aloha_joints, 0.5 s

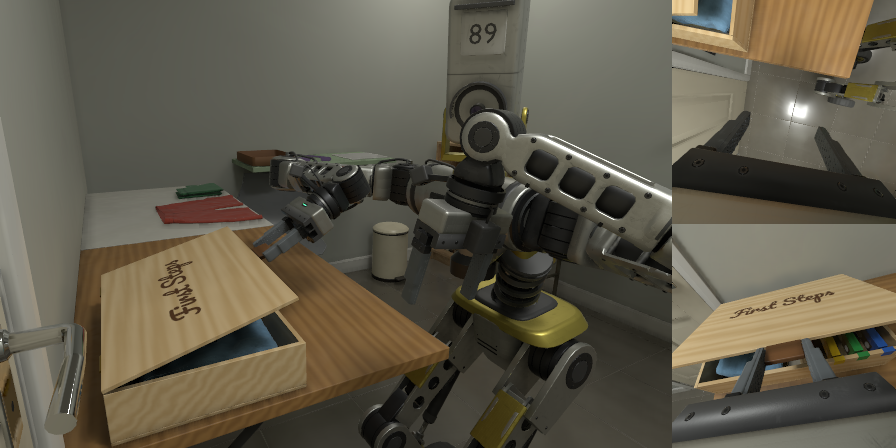R joints 94 38 -85 136 -142 99 92, 454 -101 160, 86 0 -51, 0 -100 0, 50. L joints 103 69 -68 129 -66 100 -26, 319 225 182, 14 -17 -97, -99 1 -14, 90. Torso joints 256. Base. Camera 690 638 423, -44 -86 -27, -89 46 1
[1.806, 1.210, -1.191, 2.251, -1.157, 1.749, -0.457, 0.82, 1.642, 0.655, -1.478, 2.368, -2.471, 1.726, 1.598, 0.45, 0.256, 0.000, 0.000, 0.000]

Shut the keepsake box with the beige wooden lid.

[1.806, 1.212, -1.190, 2.252, -1.156, 1.749, -0.457, 0.82, 1.583, 0.657, -1.520, 2.393, -2.527, 1.720, 1.630, 0.38, 0.256, 0.000, 0.000, 0.000]
